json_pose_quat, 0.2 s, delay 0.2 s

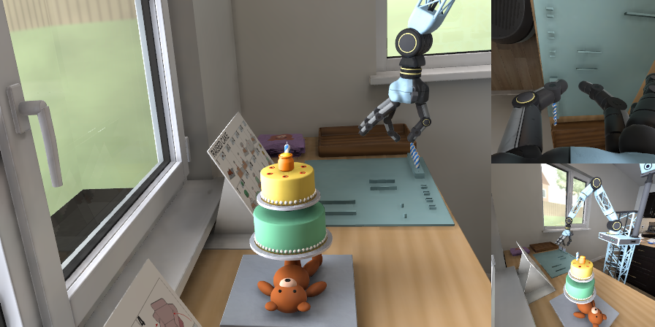R 627 -94 949, 8 3 -100, 93 35 9, 20, tips 0 -22 176, 30 124 157, 0 20 178, -30 124 157. Camera 235 1447 1398, 51 -81 -31, -86 -51 -9
{"arm": {"position": [0.627, -0.094, 0.949], "rotation": [0.026, 0.567, 0.823, 0.036], "gripper": 0.020, "thumb": [0.000, -0.022, 0.176], "index": [0.030, 0.124, 0.157], "middle": [0.000, 0.020, 0.178], "ring": [-0.030, 0.124, 0.157]}}

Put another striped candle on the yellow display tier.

{"arm": {"position": [0.613, -0.191, 0.914], "rotation": [0.027, 0.567, 0.822, 0.035]}}
